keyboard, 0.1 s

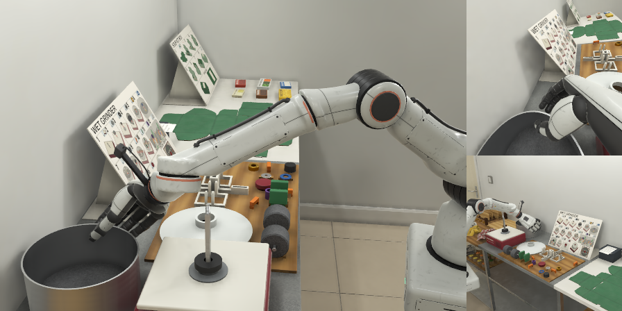R -293 657 1050, -71 69 -12, 3 20 98, 30, tips 21 41 176, 30 92 178, 6 92 178, -18 93 173, -39 96 155. Base. Camera 1541, 0 41 91, 100 -1 0

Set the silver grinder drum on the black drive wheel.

> f3
